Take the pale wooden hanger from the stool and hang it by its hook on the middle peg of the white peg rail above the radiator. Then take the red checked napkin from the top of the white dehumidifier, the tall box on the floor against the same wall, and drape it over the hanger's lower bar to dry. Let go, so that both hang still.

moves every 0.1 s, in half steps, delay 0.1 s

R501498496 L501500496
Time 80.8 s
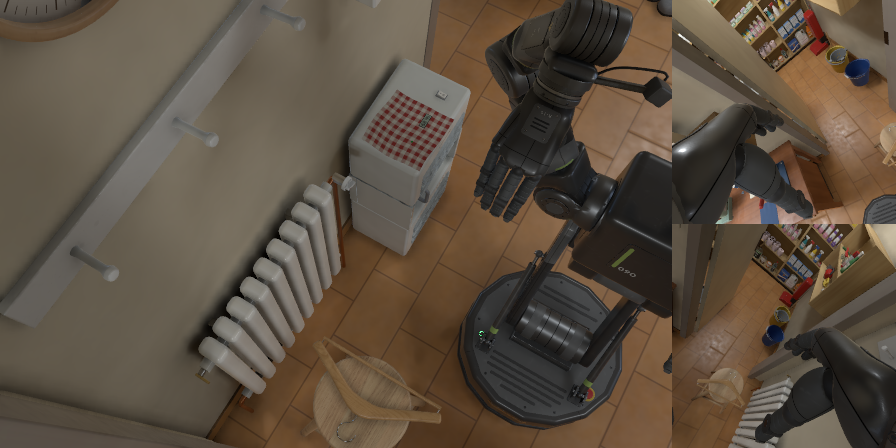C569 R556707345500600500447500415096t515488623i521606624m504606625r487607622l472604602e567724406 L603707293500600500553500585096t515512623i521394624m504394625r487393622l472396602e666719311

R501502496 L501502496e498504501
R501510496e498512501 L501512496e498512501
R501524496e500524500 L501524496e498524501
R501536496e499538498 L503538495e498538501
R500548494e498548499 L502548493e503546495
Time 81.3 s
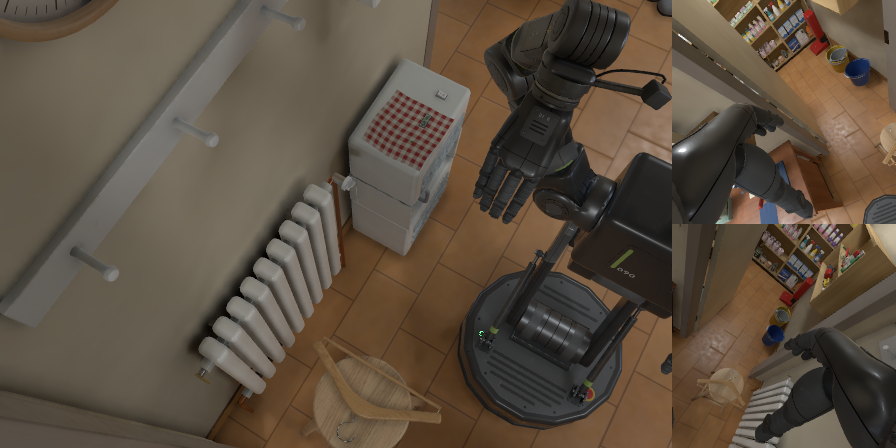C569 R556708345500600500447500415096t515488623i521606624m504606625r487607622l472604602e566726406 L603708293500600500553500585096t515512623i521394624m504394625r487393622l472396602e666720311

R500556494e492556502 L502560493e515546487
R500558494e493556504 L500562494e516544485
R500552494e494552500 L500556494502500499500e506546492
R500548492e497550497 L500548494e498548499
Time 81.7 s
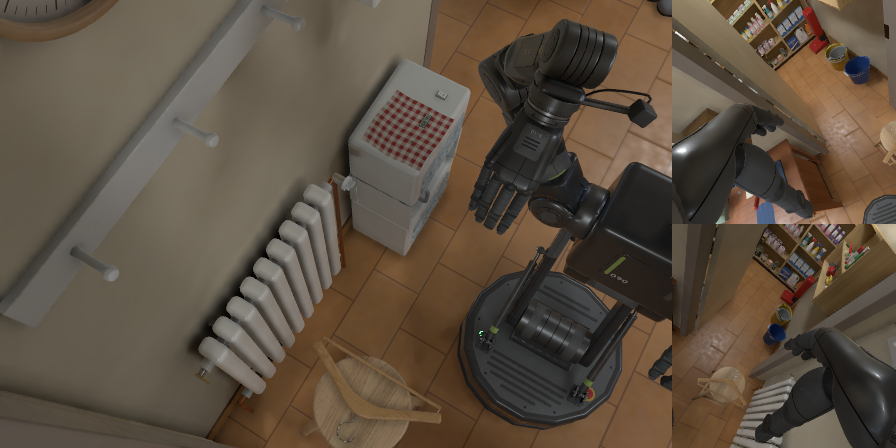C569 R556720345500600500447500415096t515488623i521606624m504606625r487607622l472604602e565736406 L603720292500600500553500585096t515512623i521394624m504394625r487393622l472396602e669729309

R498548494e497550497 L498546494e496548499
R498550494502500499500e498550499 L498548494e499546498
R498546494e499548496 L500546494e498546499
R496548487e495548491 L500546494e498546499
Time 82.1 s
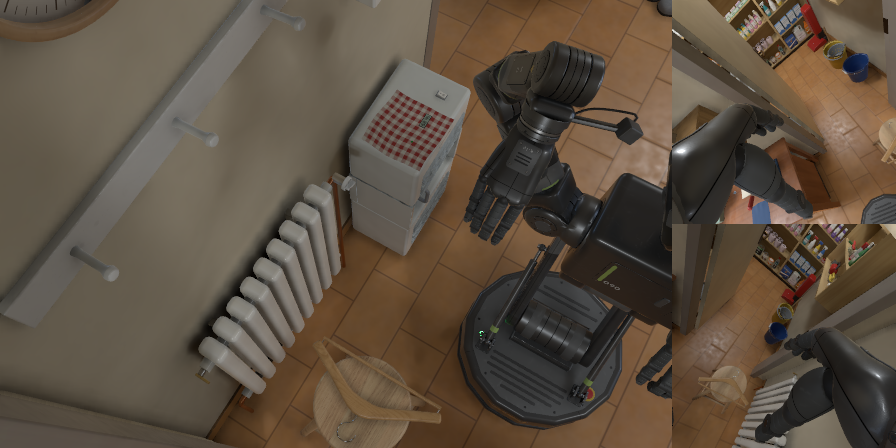C569 R556729345500600500447500415096t515488623i521606624m504606625r487607622l472604602e565746406 L602729292500600500553499585096t515512623i521394624m504394625r487393622l472396602e669738308

R492554479504500499500e492550486 L499550490502500499500e496548493
R488558472503500497500e487550483 L493556483e492550488
R485556469505500496500e487548479 L488558474503500497500e485554484
R484558467505500496500e485550477 L485564469505500496500e483554478
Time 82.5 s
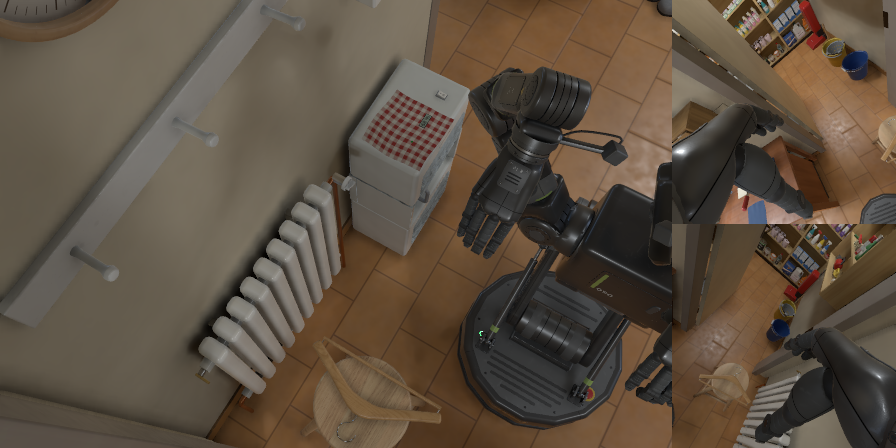C569 R554740342501600502447502415096t515488623i521606624m504606625r487607622l472604602e563755403 L602739291501600501553499585096t515512623i521394624m504394625r487393622l472396602e668747306

R484560467505500496500e484548475 L484564467507500496500e482554474
R484560467505500496500e484548475 L484564467e482554474
R484558467505500496500e486550473 L484562467505500496500e478558475
R482558468506500498500e485550469 L482562468505500496500e474558476
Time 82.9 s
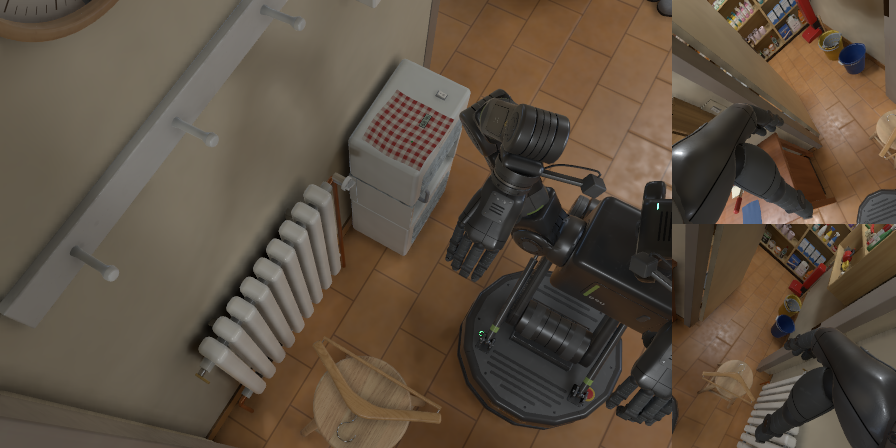C569 R551752337504600505447506415096t515488623i521606624m504606625r487607622l472604602e560765399 L598751286503600504553495585096t515512623i521394624m504394625r487393622l472396602e665758302

R485550471506500498500e489546468 L485554471505500496500e466558485
R489536478e493536471 L489540478504500499500e469550493
R497516488 L497520488
R501502496500500500500
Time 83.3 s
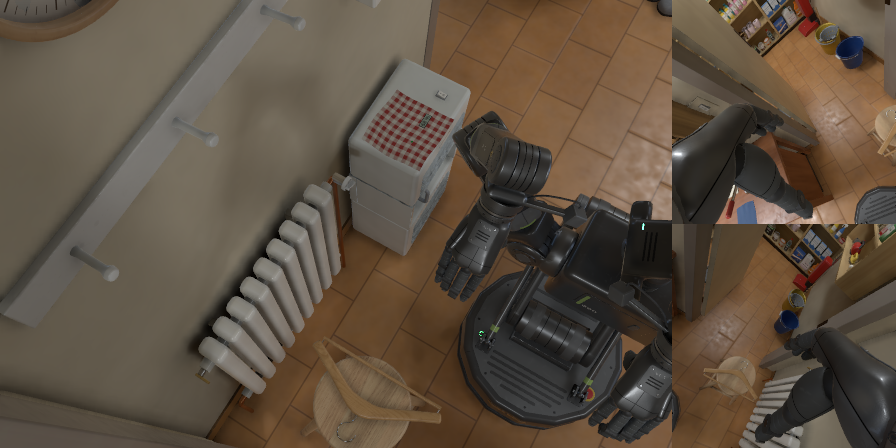C569 R547762331505600508447510416096t515488623i521606624m504606625r487607622l472604602e558773393 L595762280505600507553491584096t515512623i521394624m504394625r487393622l472396602e660769298

hold
R504500499
hold
hold
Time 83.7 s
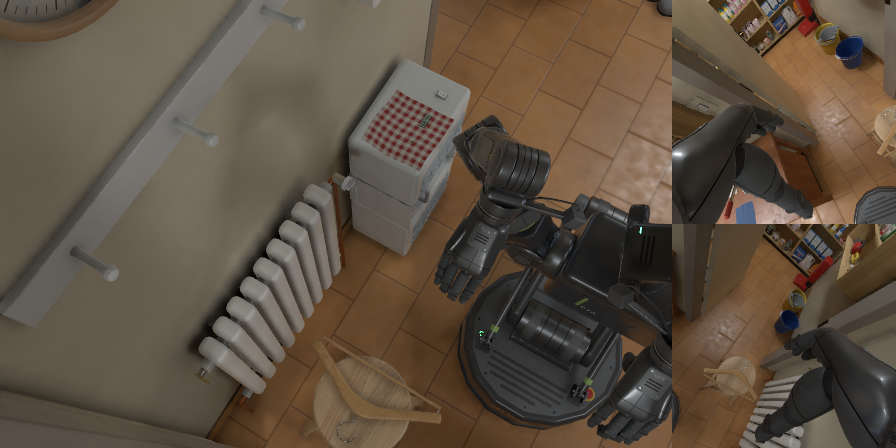C569 R548762331505600508447510416096t515488623i521606624m504606625r487607622l472604602e558774392 L595762281505600507553491585096t515512623i521394624m504394625r487393622l472396602e660769298

Rm500499500
R501500498i498500500m500488501r500494501l500499500
Ri496500500m500457488r500467498l502482507
Ri495500500m502442464r502438474l505451500
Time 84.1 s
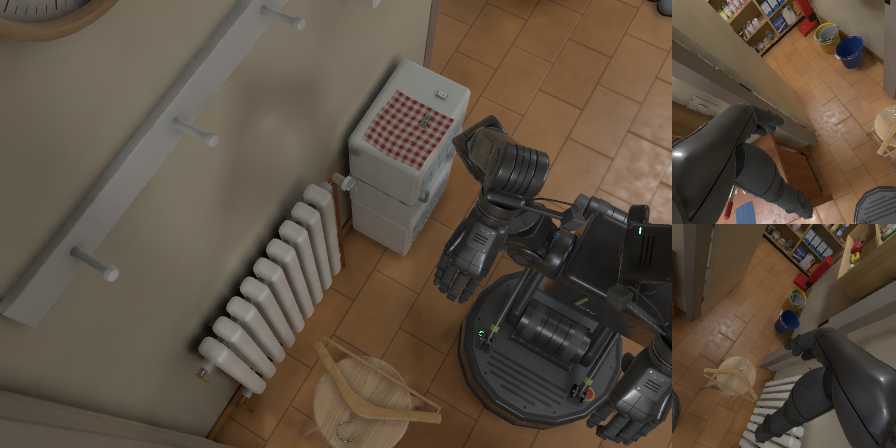C569 R547762331505600508447510416096t515488623i521606624m504603626r487605622l472604602e558774392 L595763280505600508553491585096t515512623i521394624m504394625r487393622l472396602e659769298

Rm502456455r502445453l507438474
Ri498500500m502481466r503470452l505457455
Rm501495485l503484459
Rm500498493l500499480
